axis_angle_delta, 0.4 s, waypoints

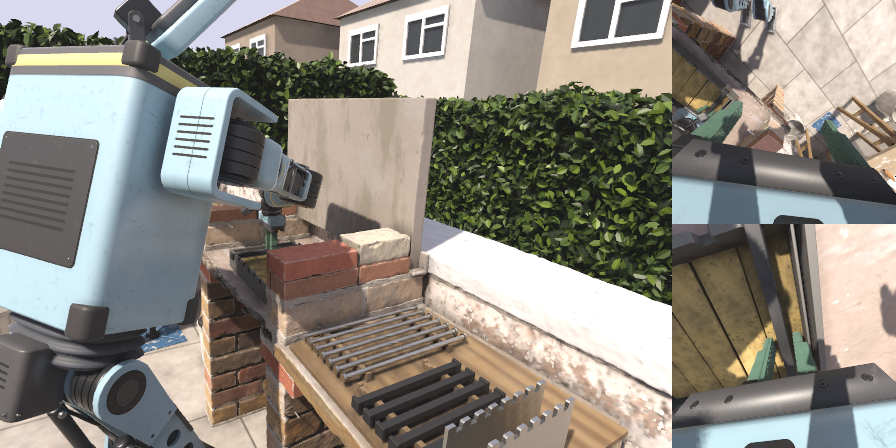R 564 7 59, 0 0 -100, 57 82 0, 26. L 342 308 400, 0 0 -100, 0 100 0, 110. Base. Camera -538 -707 506, 89 39 -26, 41 -91 5

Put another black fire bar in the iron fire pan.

right position: -1.6 -3.2 6.9; rotation: 0.68 -0.61 0.41 0.2
left position: 0.0 0.0 0.0
